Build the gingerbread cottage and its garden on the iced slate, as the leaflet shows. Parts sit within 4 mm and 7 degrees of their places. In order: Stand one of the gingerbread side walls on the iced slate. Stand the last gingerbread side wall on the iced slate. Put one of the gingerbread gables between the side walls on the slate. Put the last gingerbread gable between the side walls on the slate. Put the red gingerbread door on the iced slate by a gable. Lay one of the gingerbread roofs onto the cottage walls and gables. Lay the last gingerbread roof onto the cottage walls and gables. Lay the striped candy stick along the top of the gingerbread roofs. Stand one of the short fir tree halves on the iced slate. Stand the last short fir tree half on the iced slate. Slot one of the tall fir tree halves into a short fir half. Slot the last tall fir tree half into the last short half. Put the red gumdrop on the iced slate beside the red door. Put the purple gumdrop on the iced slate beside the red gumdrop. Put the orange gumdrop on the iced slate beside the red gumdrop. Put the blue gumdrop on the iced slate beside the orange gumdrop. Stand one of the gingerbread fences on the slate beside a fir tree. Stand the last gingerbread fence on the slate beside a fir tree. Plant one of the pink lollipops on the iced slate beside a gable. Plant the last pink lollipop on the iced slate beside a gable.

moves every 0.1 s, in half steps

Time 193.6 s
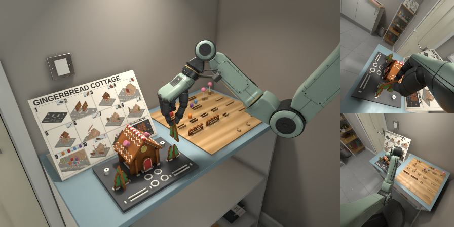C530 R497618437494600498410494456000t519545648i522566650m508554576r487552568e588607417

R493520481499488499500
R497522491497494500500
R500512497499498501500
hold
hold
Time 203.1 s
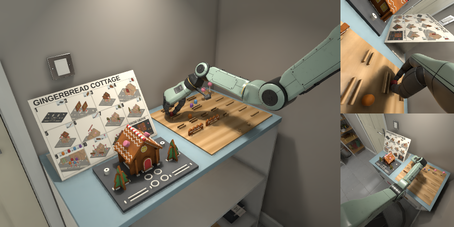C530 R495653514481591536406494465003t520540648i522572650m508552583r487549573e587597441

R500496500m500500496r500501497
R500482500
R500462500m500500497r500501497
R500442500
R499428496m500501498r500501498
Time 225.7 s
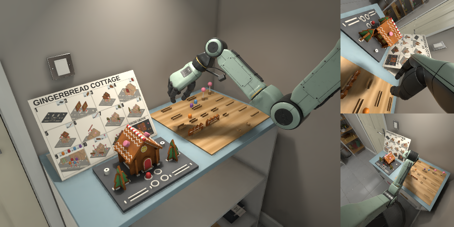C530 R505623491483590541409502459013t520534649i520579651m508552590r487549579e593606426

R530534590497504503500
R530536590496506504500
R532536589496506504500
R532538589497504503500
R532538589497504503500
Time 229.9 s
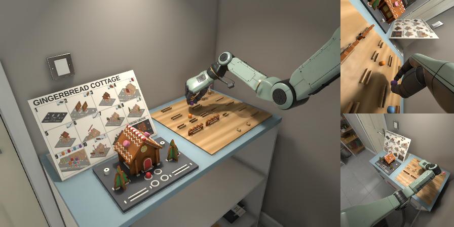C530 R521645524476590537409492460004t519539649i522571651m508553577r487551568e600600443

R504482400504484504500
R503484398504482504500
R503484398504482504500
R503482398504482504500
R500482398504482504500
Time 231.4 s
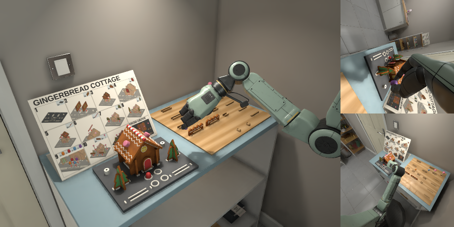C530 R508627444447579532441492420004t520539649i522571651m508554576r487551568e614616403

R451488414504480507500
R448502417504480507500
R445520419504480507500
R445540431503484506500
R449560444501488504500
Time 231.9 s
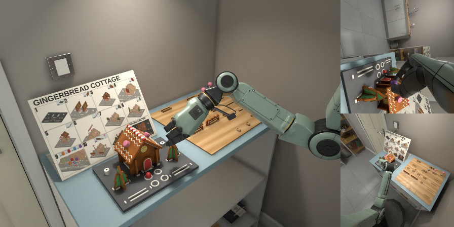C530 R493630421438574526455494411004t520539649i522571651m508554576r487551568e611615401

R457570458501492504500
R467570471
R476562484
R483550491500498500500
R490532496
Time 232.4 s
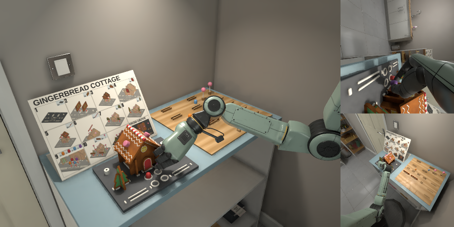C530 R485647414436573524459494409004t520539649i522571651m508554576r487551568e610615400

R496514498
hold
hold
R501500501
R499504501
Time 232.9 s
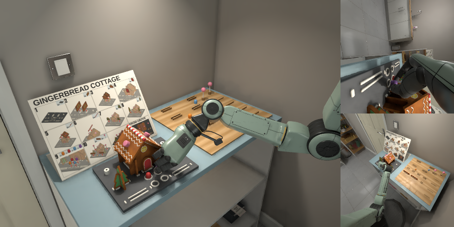C530 R484649414436573524459494409004t520539649i522571651m508554576r487551568e609615400

R499508501
R500508500
R500508500
R500506500
R500506500
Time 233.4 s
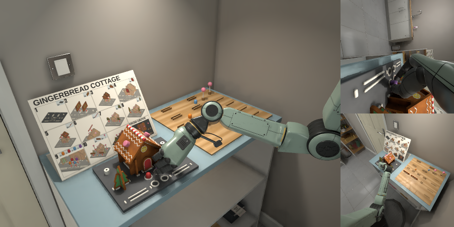C530 R484651414436573524459494409004t520539649i522571651m508554576r487551568e609615400

R504504499
hold
R501498499496500493500
R497498500492500483500
R493500504488500476500t503511497
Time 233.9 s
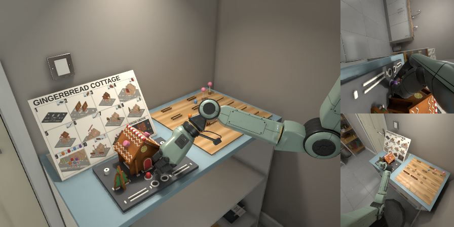C530 R484651414442579521459494409004t519539649i522571651m508554576r487551568e607615401

R490500504487500471500
R490500504487500469500
R490498504488500473500
R494498503492500483500
R499500501
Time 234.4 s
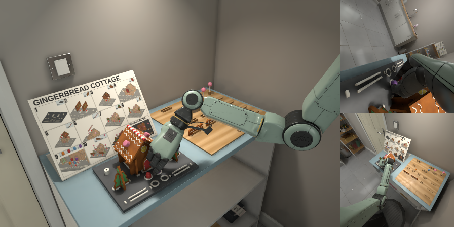C530 R483652414461591512457493410004t520539649i522570651m508554576r487551568e593611406

hold
hold
R500498500t502508498i501492498
Rt500503499i500497499
Rt500499500i500501500
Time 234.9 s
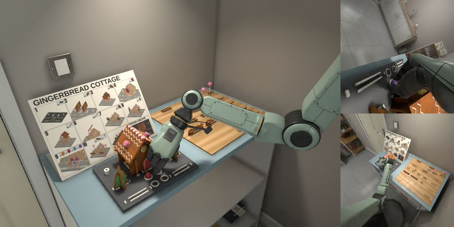C530 R483652414461591512457493410005t520538649i521571651m508554576r487551568e593611406

hold
Rt500499500i500501500
Rt500499500
Rt500497500i500503500
R501496499t500494500i499508499m500499503r500499503
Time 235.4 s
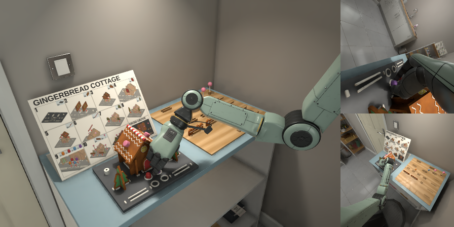C530 R483652414461591512457493410009t520535649i522574651m508554576r487551568e593611406

R506482497t500496500i499506499m500498505r500499506
R510464496t500498500m500499509r500499506
R514446495500502500500t499501500r500499507
R518432499499504499500m500501505r500499506
R525424515497510497500m500500503r500499505
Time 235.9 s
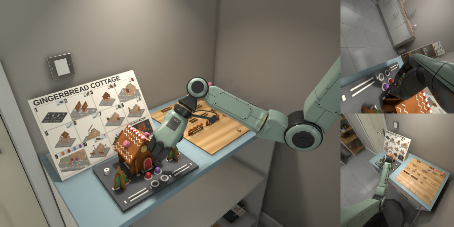C530 R486638414461591512455493411014t519533649i521579650m508553586r487549578e594611406

R529424533494516497500t500501500m500500503
R531438556493522496500
R531456576492528494500m500500502
R528476587490532493500
R523488591490534493500
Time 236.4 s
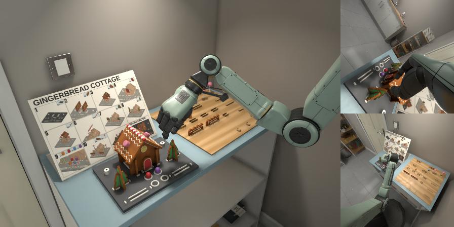C530 R495625432468594514434489425013t519534649i521579650m508552589r487549579e596611410

R522496593490534493500
R523500591490532493500
R525504593492532494500
R525506593492532494500
R523508591492532494500
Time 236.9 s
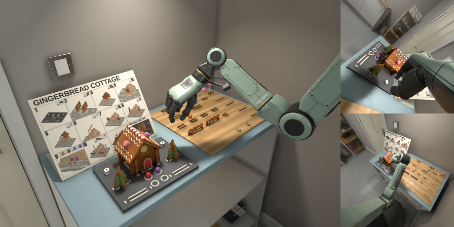C530 R502626457478597512414487450013t519534649i521579650m508552589r487549579e597610418

R522510590492532494500
R523516591492534491500
R523520591493534493500
R523522591492532494500
R523526591492532494500
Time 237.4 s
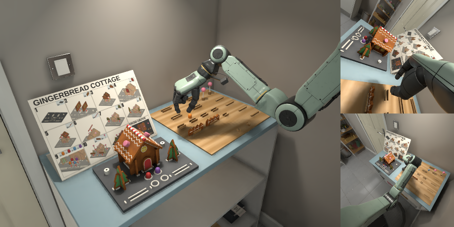C530 R509631482487599508403489480013t519534649i521579650m508552589r487549579e597607426

R523528591492532494500
R522530590492532494500
R522530590494532494500
R523530585494530494500
R521530574494526494500
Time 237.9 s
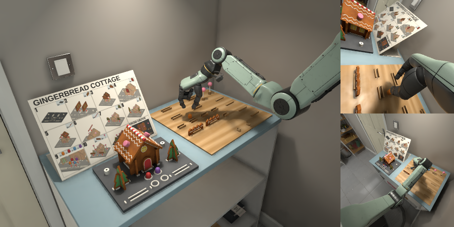C530 R516640506495600502401494510013t519534649i521579650m508552589r487549579e596603436

R514530558496522496500
R506532530499514499500
R501530507500506500500
R499520496
hold
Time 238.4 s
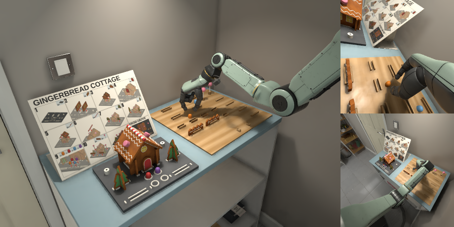C530 R518647512496600500402496519013t519534649i521579650m508552589r487549579e596602439

hold
R500500500
R500502500t500499500
R499512493
R496524487501500499500
R495528486
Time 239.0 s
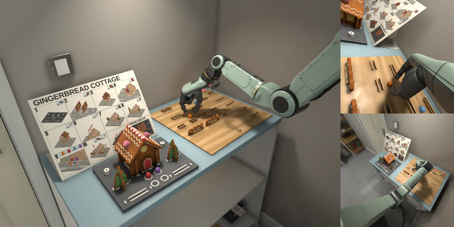C530 R517649510496600501402496519014t519533649i521579650m508552589r487549579e597602438

R497526489
R499516493
hold
hold
hold
Rt500505500i500497500
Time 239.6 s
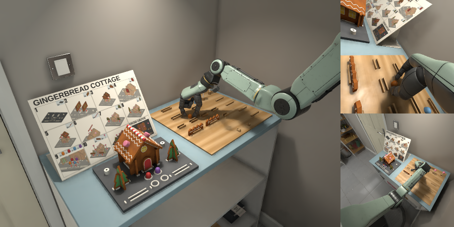C530 R517653509497600501402496519014t519533649i521579650m508552589r487549579e597603436

Rt500506500i500496500
Rt500506500i500496500
Rt500505500i500496500
Rt500505500i501496500
Rt500505500i501495500
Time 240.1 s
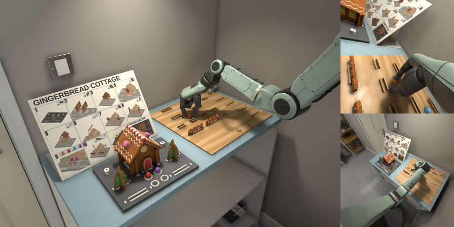C530 R517653509497600501402496519004t519540649i521574650m508552589r487549579e597603436

Rt500503499i500497499
Rt501506498i501494498m500500498r500500498
Rt501510496i501490496m500500496r500500496
hold
Rt501511497m500500496r500500496
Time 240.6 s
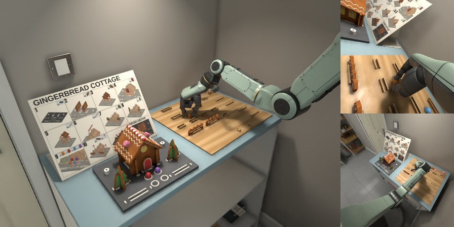C530 R517653509497600501402496519002t520541648i521573649m508552585r487549576e597603436

Ri501491498m500500496r500500497
Rm500500496r500500497
Rm500500496r500501497
hold
R501490499i502490497m500500496r500501497
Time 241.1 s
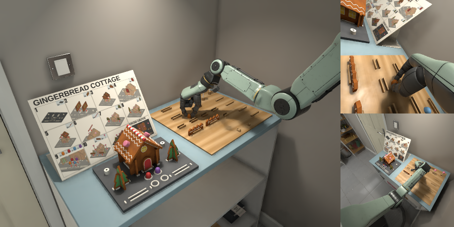C530 R517653509497600501402496519002t520542649i521573650m509553580r487550571e597603436

R500472497
R495460483m500501497r500501497
R485460459503500500500
R480462436504500499500
R475462422506500497500
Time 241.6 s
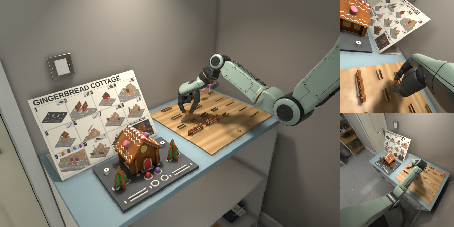C530 R514642498497600504402496519002t520542649i522573650m509554576r487551568e597606431

R474462414507500499500
R472464413507500499500
R472464413507500499500
R472462413506500497500
R472464413506500497500
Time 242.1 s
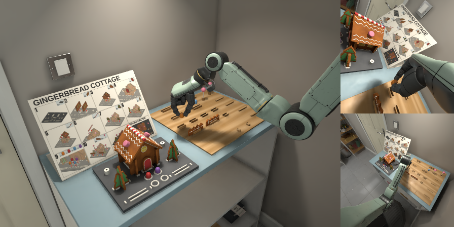C530 R506632475499599511402496519002t520542649i522573650m509554576r487551568e598610418

R471466412507500499500
R471470412507500499500
R473474410506500497500
R471476409507500499500
R470478407507500499500
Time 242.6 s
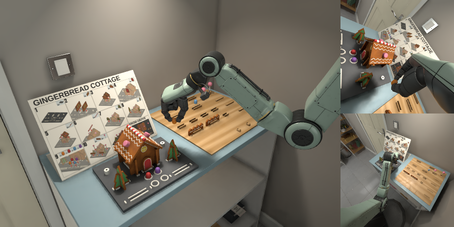C530 R498624450500598519402496519002t520542649i522573650m509554576r487551568e596611408

R470480407507500499500
R470484407507498499500
R470488407506498497500
R470490407506500497500
R470496407507500499500
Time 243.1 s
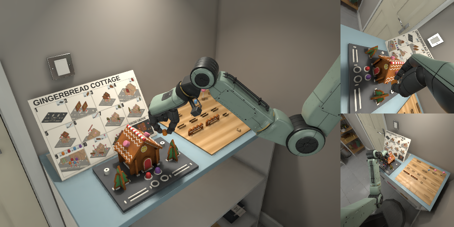C530 R489620425502597526402497519002t520542649i522573650m509554576r487551568e591611400

R470508407507500499500
R473524410507500499500
R475540419506500500500
R479558432504500499500
R483576450503500500500
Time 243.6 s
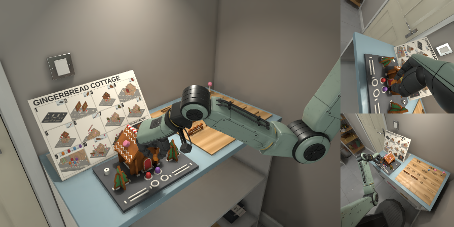C530 R482631403504595532402497519002t520542649i522573650m509554576r487551568e589610391

R489580469501498501500t502509497r499501499
R495574483
R499562493
R501548499
R501530501
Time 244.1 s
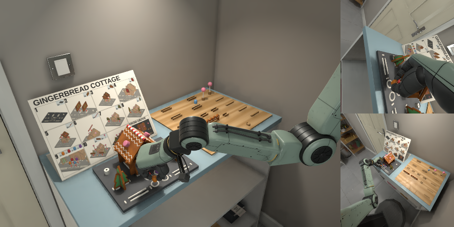C530 R481648400503595533402497519003t520542648i522573650m509554576r486552567e593611390

hold
R500502500500500500500
R500500500
hold
R501502501
R501504501501502501500
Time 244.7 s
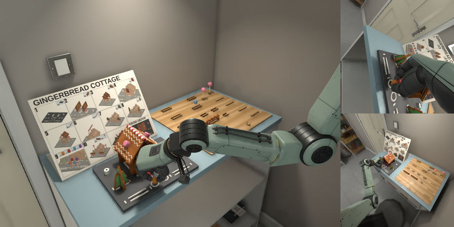C530 R481649400503595533402497519003t520542648i522573650m509554576r486552567e593612390

R499506501
R500508500501500499500
R500506500
R500506500
R499504499
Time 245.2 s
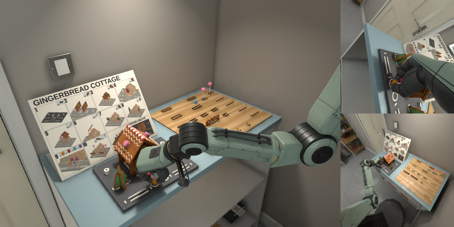C530 R481651400503594533402497519003t520542648i522573650m509554576r486552567e593612390

R499502496
R500500497496500501500
R501500501487500504500
R503502506477500505500
R503502509469500505500
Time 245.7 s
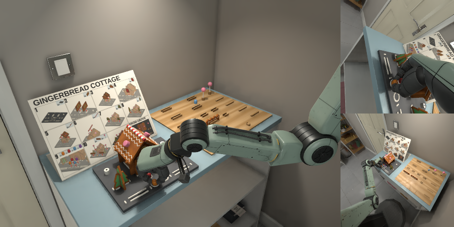C530 R481651400501597525402496520002t520542648i522573650m509554576r486552567e595612391

R503502511467500506500
R504504513467500506500
R503504509476500504500
R501502504489500503500
hold
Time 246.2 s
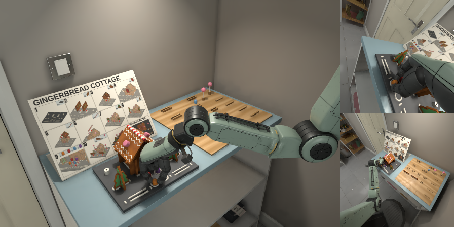C530 R481652401497600501402496520002t520542648i522573650m509554576r486552567e598613395

R500502500
hold
hold
Rt501505499i500495499
Rt499500500i500499500
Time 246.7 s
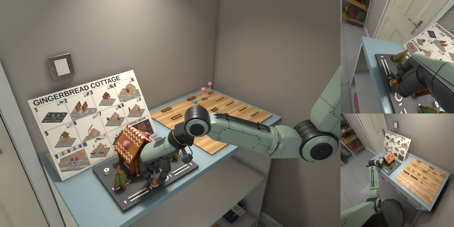C530 R481652401496600501402496520003t520541648i521573650m509554576r486552567e598613395

R501500499t500499500i500501500
hold
Rt500499500i500501500
hold
Rt501495500i500504500
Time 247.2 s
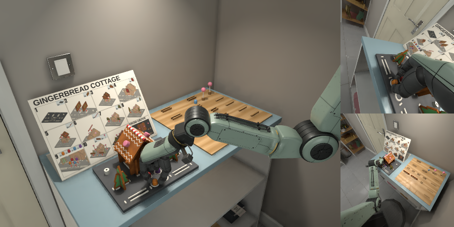C530 R481652401497600501402496520006t519540649i521575650m509554576r486552567e598613395

Rt501496500i500504499
hold
Rt499498500i499500500m500499506r500498505
Rm500498509r501497508
Rt499498500m499498509r501498509
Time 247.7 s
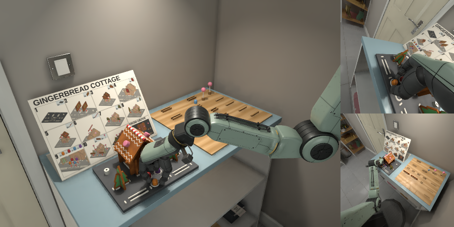C530 R481652401497600501402496520011t520535649i521579650m509552581r486550571e598613395

Rm499500506r500499507
Rm499501504r500500505
Rm500500503
Rm500501502
R500490500
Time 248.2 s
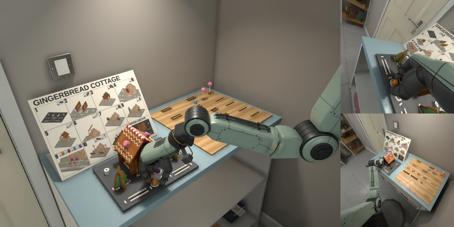C530 R481652401497600501402496520012t519534649i520578650m508552589r487549579e598613395

R500470500m500501501
R501450501
R504434504
R511422512
R519416520501502499500
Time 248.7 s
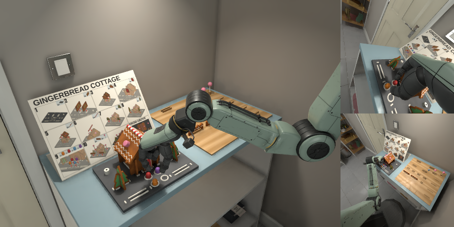C530 R482637402496600501402496520012t519534649i520578650m508553589r487549579e595612396

R533420535
R547434549499504499500
R561456561499504499500
R568478568499504499500
R570496571500504497500
